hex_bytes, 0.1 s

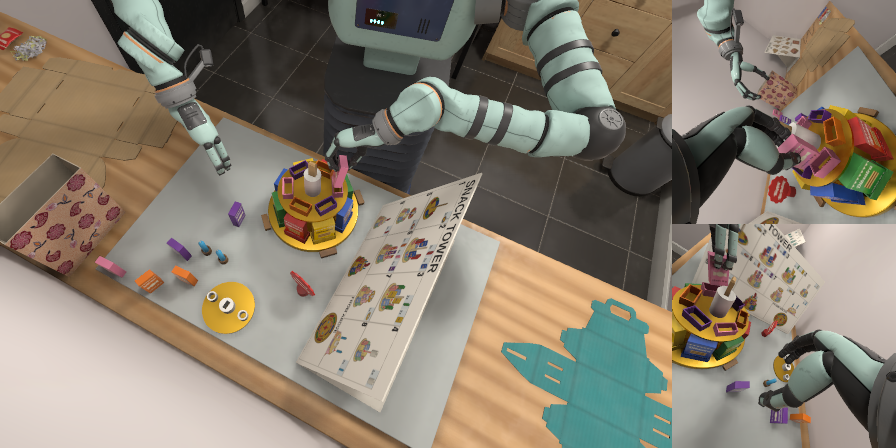R -203 588 422, 0 100 0, 55 0 -84, 54, tips 12 6 105, 20 72 105, 5 72 105. L 41 625 432, -20 96 -18, 98 21 4, 11, tips 13 -26 104, 20 -50 105, 5 -50 105. Base. Camera 825, 4 90 43, 100 -4 0

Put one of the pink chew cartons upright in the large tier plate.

8008008008008008005388008008008008008008008008008047FD812800800800FFF800800800800800800800800800800800800
